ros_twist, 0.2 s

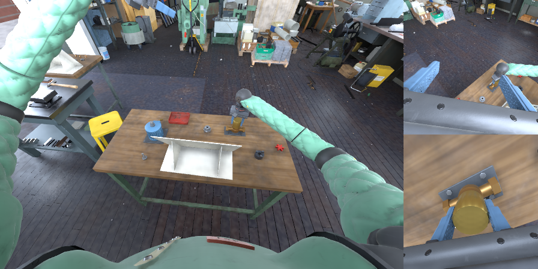R 836 -274 940, 0 0 -100, 38 92 0, 52. L 820 101 1545, 57 -67 -48, -82 -53 -22, 110. Head -3 49. Camera 144 -3 1636, 65 -3 -76, -5 -100 0

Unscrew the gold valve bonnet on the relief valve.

right_twist: {linear: {x: 0.000, y: 0.000, z: 0.000}, angular: {x: 0.00, y: 0.00, z: 1.93}}
right_gripper: {position: 0.042}
left_twist: {linear: {x: 0.000, y: 0.000, z: 0.000}, angular: {x: 0.00, y: 0.00, z: 0.00}}
left_gripper: {position: 0.110}
head: {pan: 0.00, tilt: 0.00}
